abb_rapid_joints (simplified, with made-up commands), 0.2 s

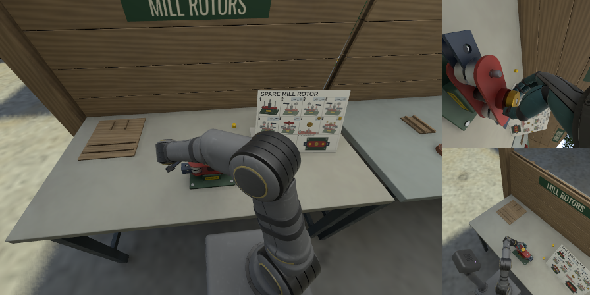R joints -28 21 18 106 -64 71 67, 440 156 143, -5 -64 -77, 100 -7 -1, 32, tips 13 17 104, 18 62 105, 4 61 106. Torso joints 550. Base. Head -6 49. Camera 18 152 669, 66 -7 -75, -10 -100 0
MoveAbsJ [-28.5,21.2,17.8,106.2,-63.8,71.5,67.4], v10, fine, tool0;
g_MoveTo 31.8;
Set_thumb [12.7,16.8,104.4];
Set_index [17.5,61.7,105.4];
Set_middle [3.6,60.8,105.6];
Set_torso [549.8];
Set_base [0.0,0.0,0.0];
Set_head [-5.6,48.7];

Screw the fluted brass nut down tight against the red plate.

MoveAbsJ [-29.7,25.4,16.9,100.1,-60.8,78.5,70.3], v150, fine, tool0;
g_MoveTo 17.1;
Set_thumb [17.0,50.9,91.4];
Set_index [16.6,38.1,98.0];
Set_middle [4.1,47.3,101.2];
Set_head [-5.8,48.6];
